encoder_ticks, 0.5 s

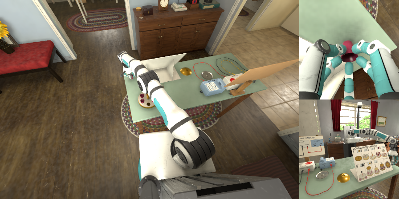R joints -23 80 31 -11 62 31, 796 268 44, 18 -11 -98, 98 -4 19, 28, tips 0 -22 146, 21 -7 146, 13 18 146, -12 17 145, -22 -7 146. Torso joints 685. Base. Camera 12 181 836, 52 -6 -85, -12 -99 0
1786,2954,2400,1923,2756,2397,28,0,-22,146,21,-7,146,13,18,146,-12,17,145,-22,-7,146,685,0,0,2048

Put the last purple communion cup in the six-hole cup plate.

1780,2911,2475,1919,2726,2411,9,0,-19,144,17,-7,144,10,13,143,-11,15,144,-14,-5,142,685,0,0,2048
